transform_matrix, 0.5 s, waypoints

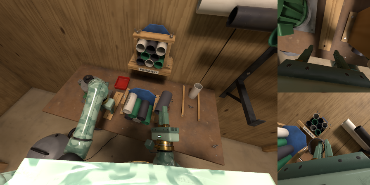R 342 -87 237, 96 1 28, -23 -49 84, 9. L 406 208 82, 5 9 -99, -28 -95 -10, 69. Base. Head 3 54. Camera 115 3 664, 59 3 -81, 5 -100 0
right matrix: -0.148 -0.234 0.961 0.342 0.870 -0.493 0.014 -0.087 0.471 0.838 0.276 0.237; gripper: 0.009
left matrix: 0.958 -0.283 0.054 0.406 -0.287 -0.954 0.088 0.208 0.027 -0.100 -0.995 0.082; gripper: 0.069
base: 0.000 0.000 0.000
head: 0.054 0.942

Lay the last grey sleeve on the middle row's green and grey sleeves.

right matrix: -0.227 -0.078 0.971 0.359 0.973 -0.047 0.224 0.023 0.028 0.996 0.087 0.211; gripper: 0.000
left matrix: 0.965 -0.259 0.034 0.407 -0.262 -0.960 0.097 0.209 0.007 -0.102 -0.995 0.079
head: 0.057 0.944
